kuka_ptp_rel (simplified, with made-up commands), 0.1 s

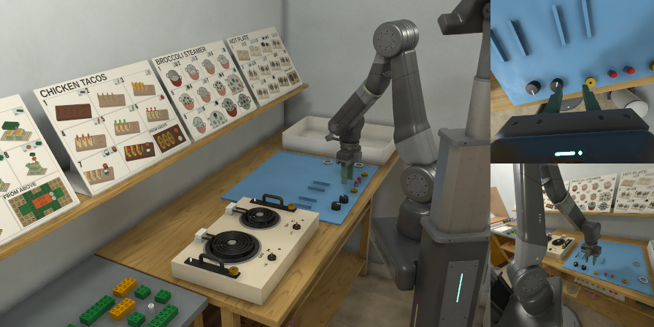R joints -39 27 114 1 39 -11, 361 163 86, 0 1 -100, 76 -65 -1, 38. Torso joints 454. Base. Camera -1191 588 830, 92 -3 -39, -4 -100 -3

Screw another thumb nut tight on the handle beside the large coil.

PTP_REL {A1 1.71, A2 0.57, A3 -0.17, A4 -0.10, A5 -0.40, A6 -4.78}
